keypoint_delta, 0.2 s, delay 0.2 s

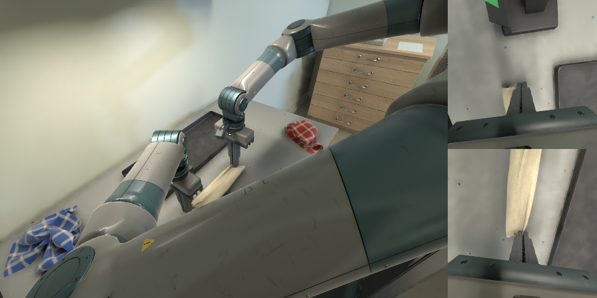R 11 578 557, 0 100 0, -79 0 61, 3. L -142 578 369, 0 100 0, -79 0 61, 3. Base. Camera 1378, -3 67 74, 100 5 0

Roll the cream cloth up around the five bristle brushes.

R505495507512500491488500510 L494496493488501510512501492 B500500500
